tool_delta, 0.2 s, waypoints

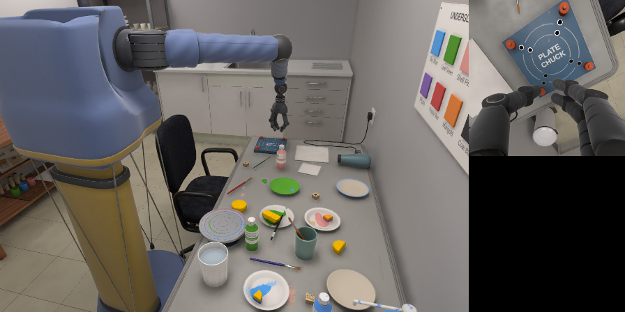R 257 766 1745, -1 100 -1, -66 0 75, 18, tips 0 -22 175, 15 19 177, -15 19 177. Base. Camera 1605, -2 48 88, 100 4 0

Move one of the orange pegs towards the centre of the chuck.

R470488530501500494505t500497502i500504502m500504502 B500500500
